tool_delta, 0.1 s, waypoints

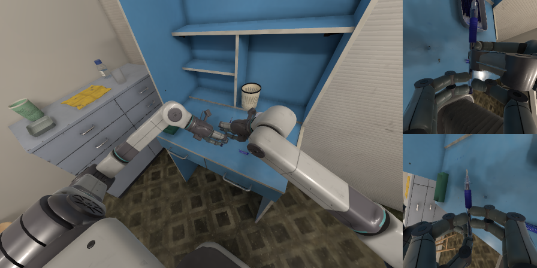R 39 433 389, -49 67 56, 75 65 -12, 1, tips 0 -11 128, 12 8 130, -12 8 130. L 23 449 348, 69 73 -5, 58 -59 -57, 2, tips 0 11 129, 12 -8 130, -12 -8 130. Camera 536, -11 74 67, 99 15 0

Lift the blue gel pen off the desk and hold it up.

R500500500500500500499t500515490i500488492m500488492 L500500500501499500516t500514514i500482515m500481515
